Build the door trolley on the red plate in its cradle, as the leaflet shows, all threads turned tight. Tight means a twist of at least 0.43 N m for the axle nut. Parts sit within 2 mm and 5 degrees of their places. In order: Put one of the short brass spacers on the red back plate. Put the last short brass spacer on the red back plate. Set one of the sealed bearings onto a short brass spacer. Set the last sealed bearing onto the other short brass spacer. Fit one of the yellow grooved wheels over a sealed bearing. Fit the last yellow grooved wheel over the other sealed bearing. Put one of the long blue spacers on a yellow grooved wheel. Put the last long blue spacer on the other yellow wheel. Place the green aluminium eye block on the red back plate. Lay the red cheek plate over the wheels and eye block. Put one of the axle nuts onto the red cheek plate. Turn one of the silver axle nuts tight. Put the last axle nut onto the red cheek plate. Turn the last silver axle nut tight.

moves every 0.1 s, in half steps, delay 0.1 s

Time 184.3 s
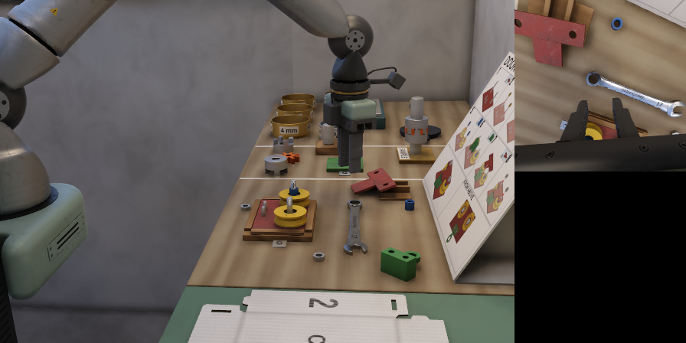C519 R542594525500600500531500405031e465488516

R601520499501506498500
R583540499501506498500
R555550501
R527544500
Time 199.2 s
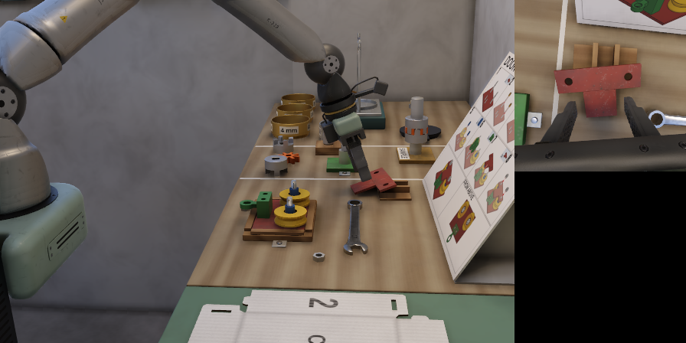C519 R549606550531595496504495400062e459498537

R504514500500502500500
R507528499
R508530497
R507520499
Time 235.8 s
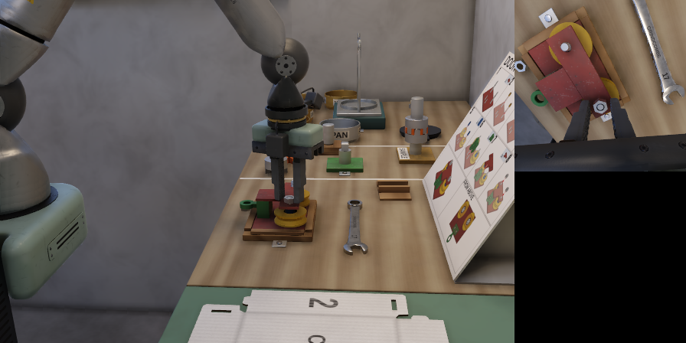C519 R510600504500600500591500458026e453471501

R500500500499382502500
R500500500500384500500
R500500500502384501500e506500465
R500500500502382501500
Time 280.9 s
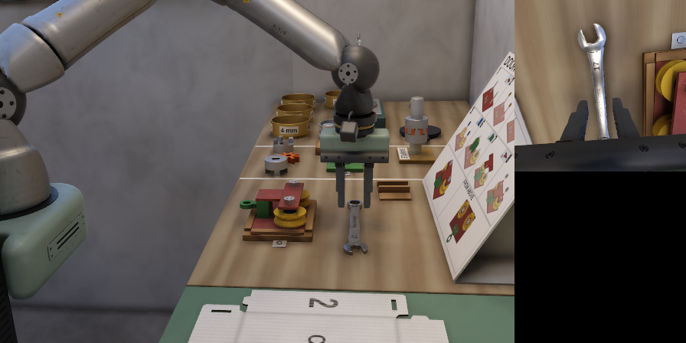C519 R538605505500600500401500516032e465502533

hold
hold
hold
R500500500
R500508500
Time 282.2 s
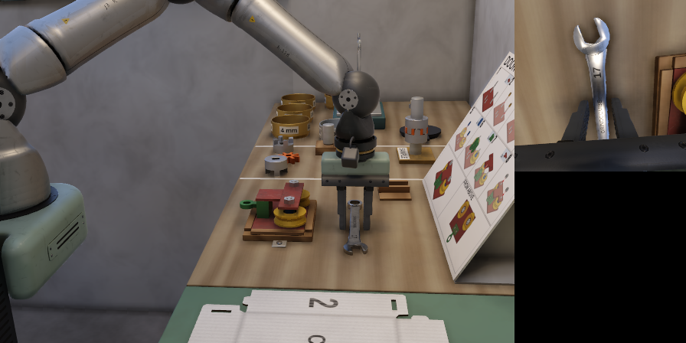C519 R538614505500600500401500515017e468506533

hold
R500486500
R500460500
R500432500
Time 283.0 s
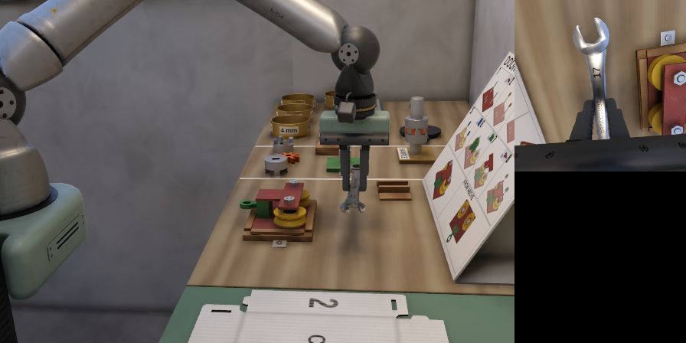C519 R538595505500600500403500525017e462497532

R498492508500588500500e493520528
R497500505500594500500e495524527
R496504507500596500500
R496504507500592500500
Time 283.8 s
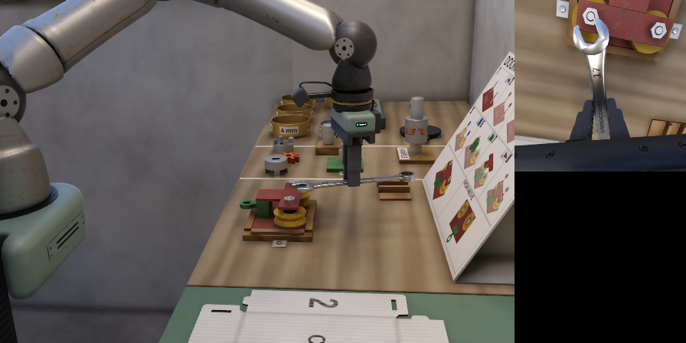C519 R537595508500600500491500600017e459505542

R499508502
hold
R500498500500500500500
hold
hold
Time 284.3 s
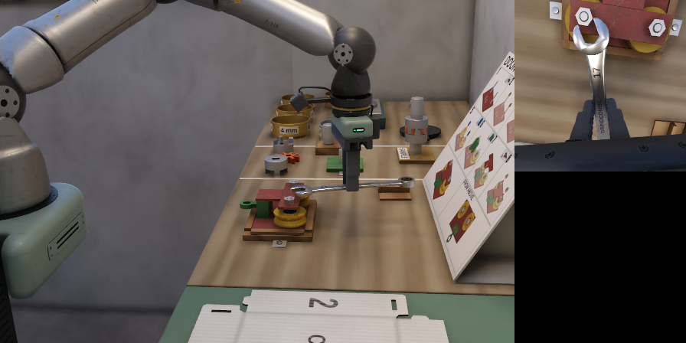C519 R537597508500600500493500600017e459507542

R498512499
R496522498
R490516497
R483506494e492502507
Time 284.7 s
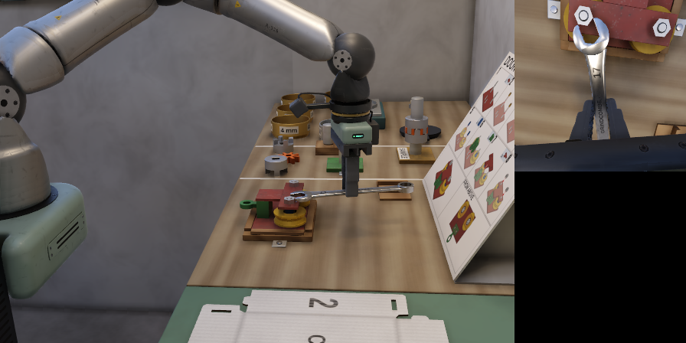C519 R536600508500600500493500600017e460508542

R481500493
R485500495
R491498496
R496498500499500502500
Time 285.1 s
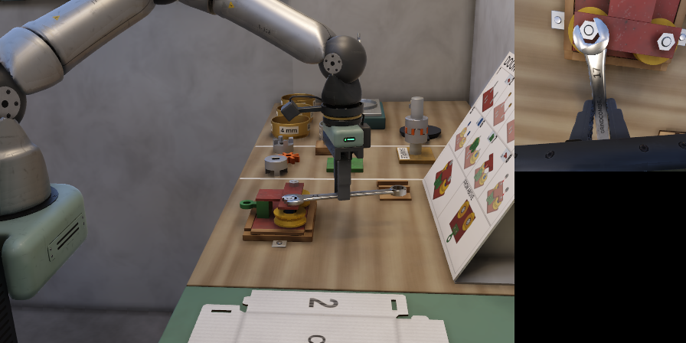C519 R533600507500600500493500600017e458507544

hold
R500500500
R501500498500502500500
R502500492500510500500
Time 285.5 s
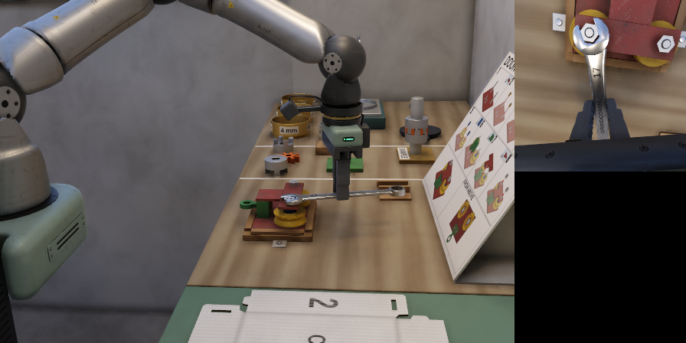C519 R532600507499600500493500600017e458507544

R502498487500518500500
R500498482500522500500
R499498479500524500500
R499498479500526500500
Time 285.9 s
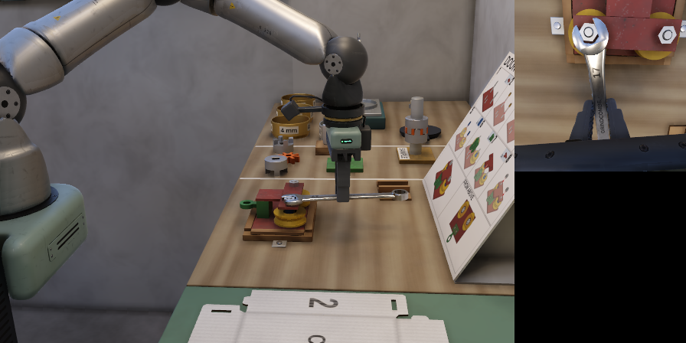C519 R533600504499600500505500600017e459508543

R497498479500526500500
R497498479500524500500
R496498480498522499500
R497498487498514499500
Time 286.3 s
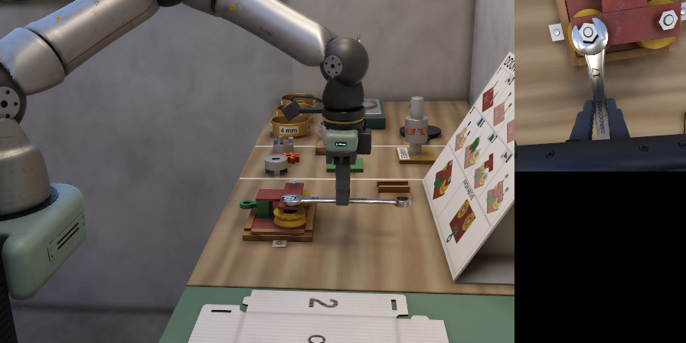C519 R532600500499600501521499598017e460508542

hold
hold
R499500502500496500500
R504498506500488500500
R518498509
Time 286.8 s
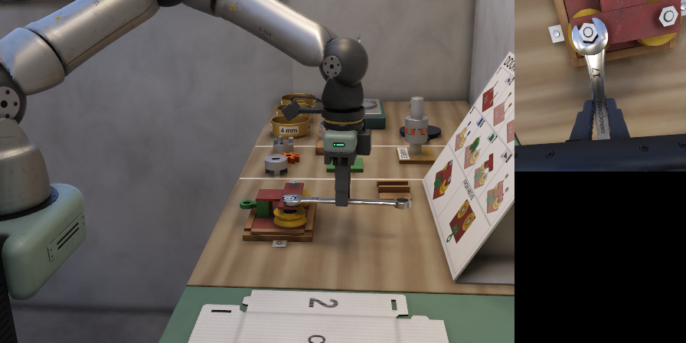C519 R532600500500600501523499597017e460508542

R530494506497494501500
R514478512500484500500
R489462521500466500500e476474508
R463470537500438500500e457464519
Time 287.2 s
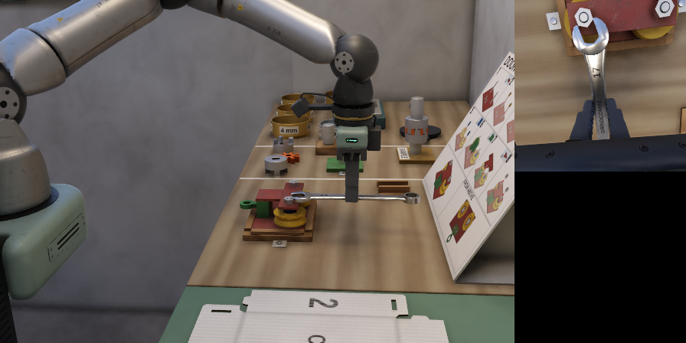C519 R536598502499600500514500599017e461508541

R449490557500416500500
R441500564500404500500
R439500563500402500500
R440500562500402500500
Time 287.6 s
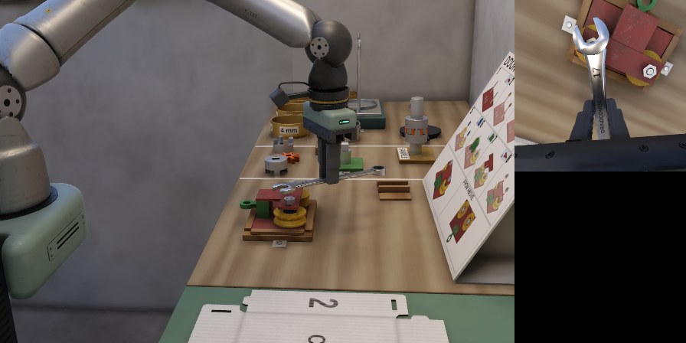C519 R526595513500600500457500590017e450499545

R439500563500402500500
R441500564499402502500e448462501
R441500564499402502500e450464497
R441500564500402500500e454462490
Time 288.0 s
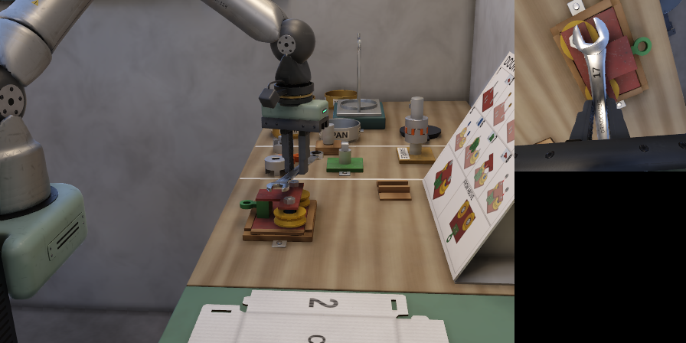C519 R513595527500600499407500537017e438489545

R440498562500404500500
R444498557499410502500
R452500550501422503500
R470508534502448501500
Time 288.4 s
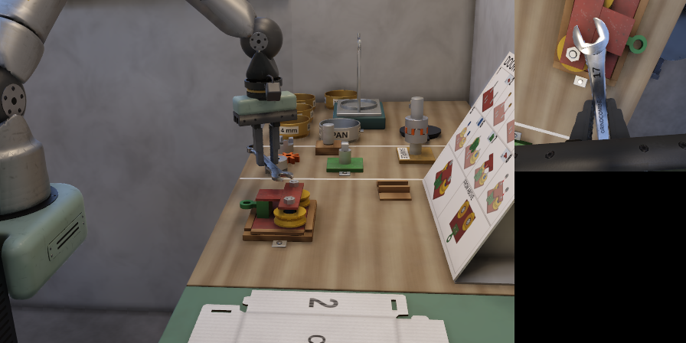C519 R500595541501600499406500465017e428481543

R484514519500472500500
R494510508500490500500
hold
hold
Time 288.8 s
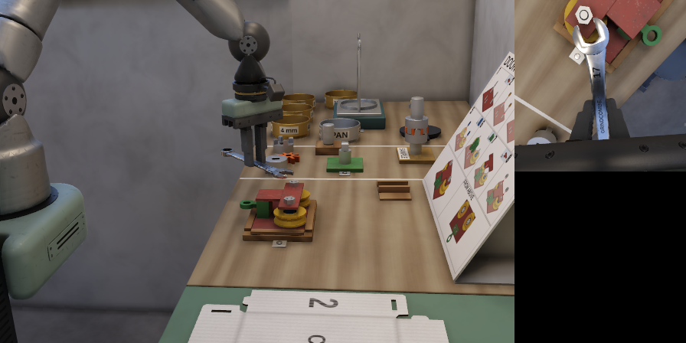C519 R496597546500600499419500442017e427479542

R498510495500496500500
R498520490500492500500
R506516487
R513506487
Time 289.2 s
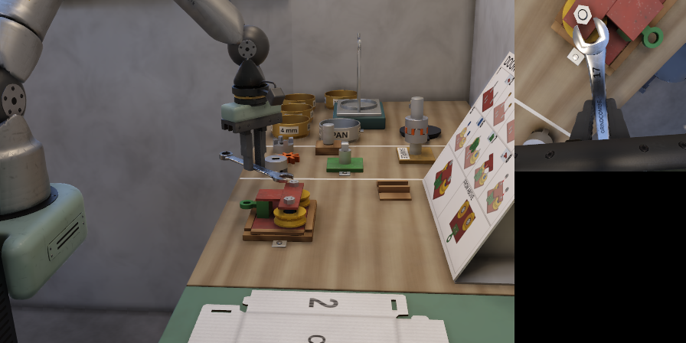C519 R495599545500600500421500439017e428480542

R515500488
R514500489
hold
hold
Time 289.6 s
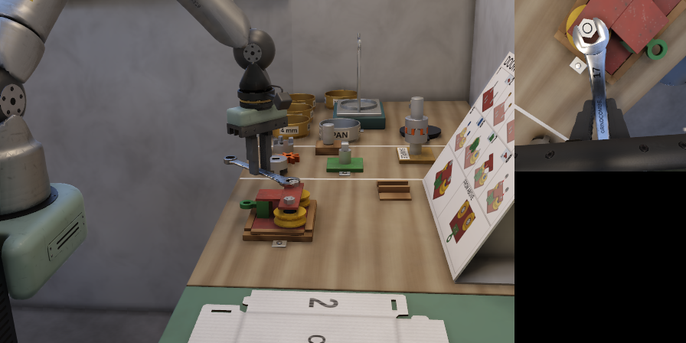C519 R498600542500600500421500439017e431481541

R500498500
hold
hold
R504500504500508500500
R512500508500518500500
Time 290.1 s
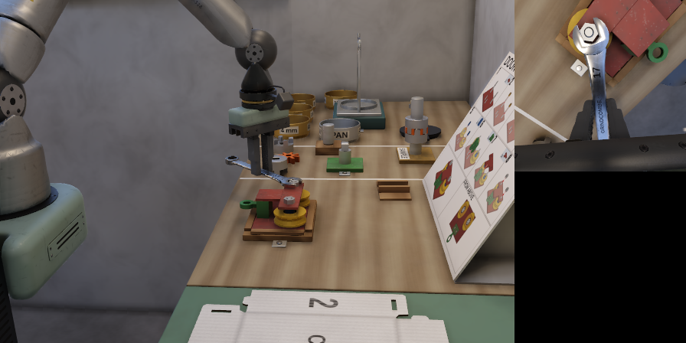C519 R499600542500600500420500439017e431481541

R513498509500522500500
R515498510500524500500
R517498511500526500500
R518498509501526498500
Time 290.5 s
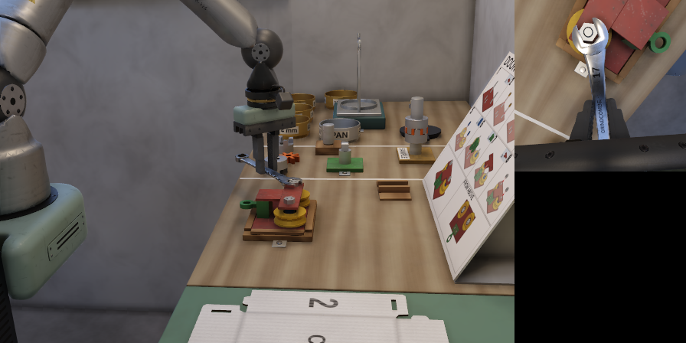C519 R501600544500600499412499452017e432483544

R518498509501524498500
R516498508501522498500
R512498504
R505498503501506498500
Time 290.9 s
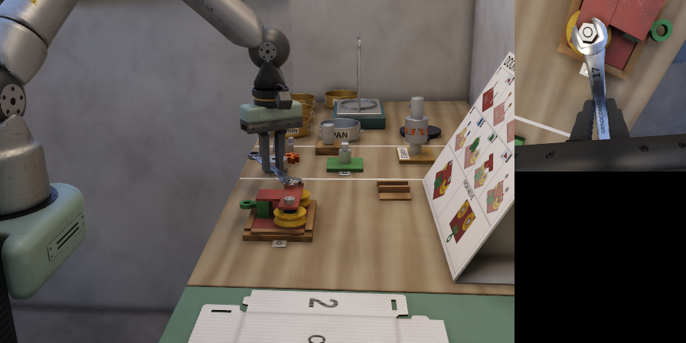C519 R504600545499600499406499465017e433486546

hold
hold
R498498499501496498500
R492498498501488498500
R481496511501490498500
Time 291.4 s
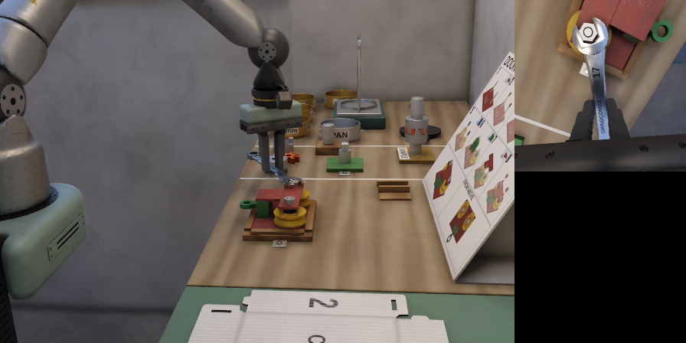C519 R504600545500600499407500463017e433486546

R478492521500496500500
R495474506500504500500
R518460478500510500500e498490490
R545470446500520500500e526500488
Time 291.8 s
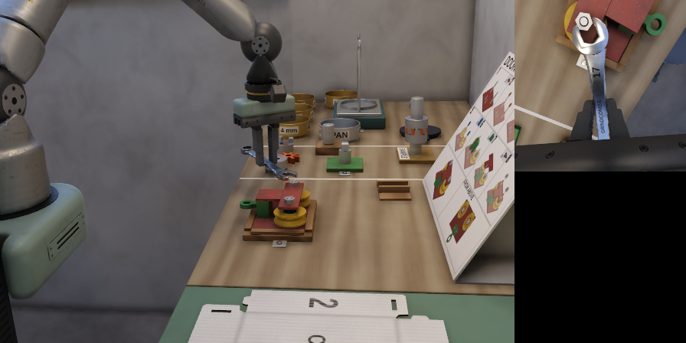C519 R502596547500600499407500462017e429484545

R564492427500528500500e551514488
R574502416500530500500
R574502416500530500500
R573502418500530500500
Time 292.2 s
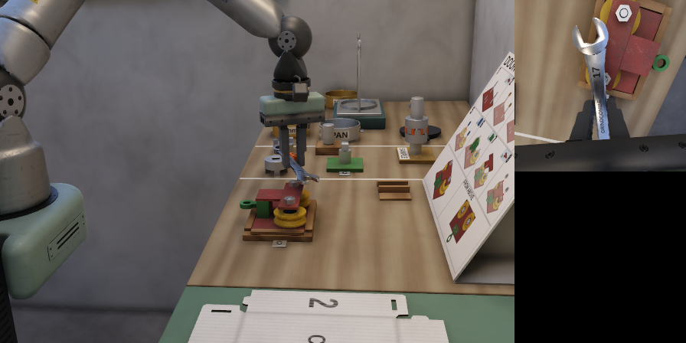C519 R516594530500600499402500482017e439486542

R571504417500532500500
R571504417500532500500
R568512422500530500500
R554540438501524498500
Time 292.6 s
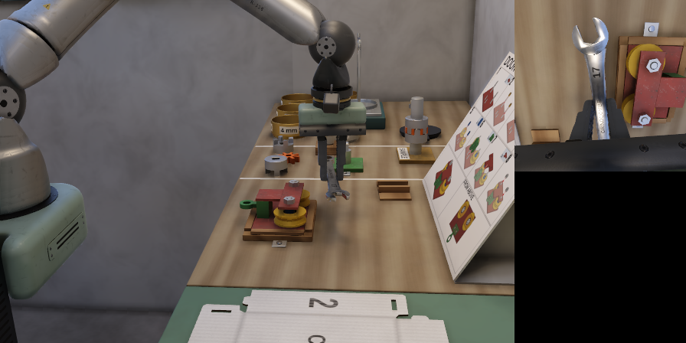C519 R531595512499600500400499506017e454492536

R537568458499514497500
R519572480498506499500
R504562496500502500500e522540505
R498540499
